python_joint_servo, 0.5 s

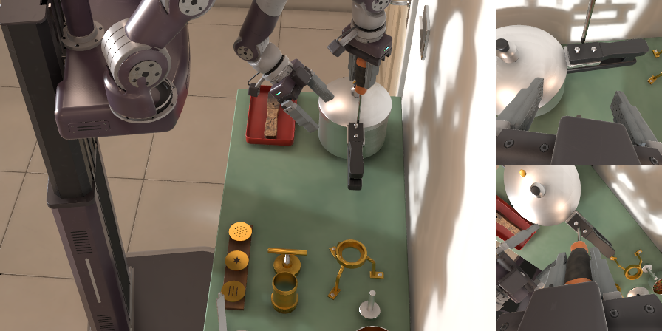R joints -17 40 25 71 0 45 -27, 516 -51 309, 0 0 -100, 70 -71 0, 30. L joints -29 69 11 119 1 -66 0, 435 -12 176, 65 -35 -68, -47 -88 -1, 93. Torso joints 969. Base. Camera 185 -1315 1534, 4 65 -76, 100 -9 -2
right.servo_j([-0.297, 0.692, 0.430, 1.242, -0.007, 0.779, -0.475])
right.gripper.move(0.030)
left.servo_j([-0.500, 1.199, 0.186, 2.076, 0.011, -1.151, -0.005])
left.gripper.move(0.093)
torso.move(0.969)
base.move(0.000, 0.000, 0.000)

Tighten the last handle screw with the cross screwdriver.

right.servo_j([-0.309, 0.702, 0.426, 1.232, -0.005, 0.781, -1.240])
right.gripper.move(0.021)
